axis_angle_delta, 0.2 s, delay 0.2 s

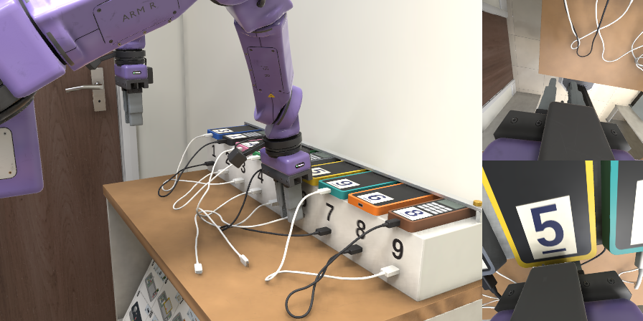R 554 -98 42, 16 0 -99, 0 -100 0, 15. L 370 273 172, 0 0 -100, 0 -100 0, 26. Base. Camera 73 -811 387, 45 85 -27, 88 -47 0

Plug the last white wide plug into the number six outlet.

right position: 1.7 0.0 0.0; rotation: 0.41 -0.87 -0.28 0.2; gripper: 0.0
left position: 0.0 0.0 0.0; rotation: 1.00 0.01 -0.01 0.1
base: 0.0 0.0 0.0
